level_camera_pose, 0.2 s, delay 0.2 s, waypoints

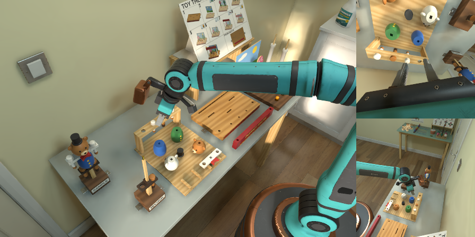R -64 685 650, -33 94 8, -27 -1 -96, 40. Camera 875, 0 73 69, 100 0 0
R484671412467594508473499404040

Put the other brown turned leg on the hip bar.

R487679432472594520441500419040
